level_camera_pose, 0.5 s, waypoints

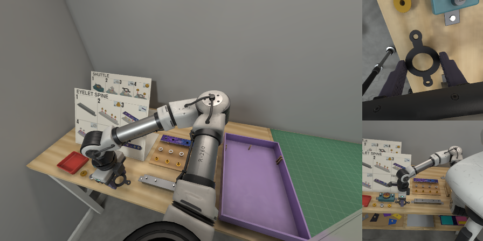R -257 542 263, 0 100 1, 27 -1 96, 55. Base. Camera 590, 0 65 76, 100 0 0
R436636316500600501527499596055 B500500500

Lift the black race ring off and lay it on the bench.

R437645315500600501527499596045
